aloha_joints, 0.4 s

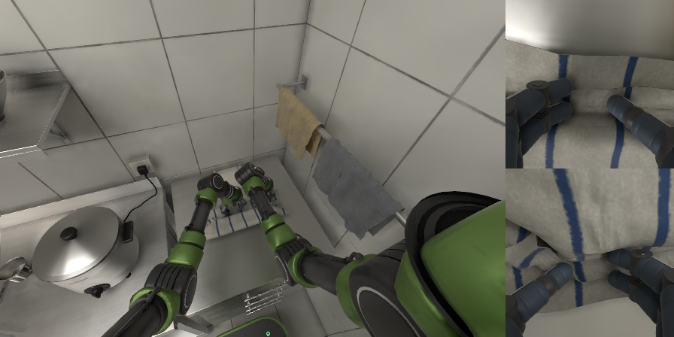R joints -5 20 77 -40 -99 -91, 589 -250 293, 0 0 -100, 0 100 0, 29, tips 0 -24 146, 12 23 147, -12 23 147. L joints -27 31 59 37 -73 112, 588 -111 292, 0 0 -100, 0 -100 0, 30, tips 0 24 145, 12 -23 147, -12 -23 147. Torso joints 698. Base. Head -20 48. Camera 109 -28 1115, 63 -23 -75, -34 -94 0
[-0.475, 0.544, 1.034, 0.642, -1.279, 1.948, 0.24, 0.000, 0.024, 0.145, 0.012, -0.023, 0.147, -0.012, -0.023, 0.147, -0.082, 0.350, 1.343, -0.703, -1.720, -1.584, 0.23, 0.000, -0.024, 0.146, 0.012, 0.023, 0.147, -0.012, 0.023, 0.147, 0.698, 0.000, 0.000, 0.000, -0.347, 0.838]

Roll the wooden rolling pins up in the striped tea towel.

[-0.477, 0.527, 1.133, 0.629, -1.343, 2.001, 0.24, 0.000, 0.024, 0.145, 0.012, -0.023, 0.147, -0.012, -0.023, 0.147, -0.083, 0.342, 1.423, -0.713, -1.777, -1.632, 0.24, 0.000, -0.024, 0.146, 0.012, 0.023, 0.147, -0.012, 0.023, 0.147, 0.698, 0.000, 0.000, 0.000, -0.347, 0.838]
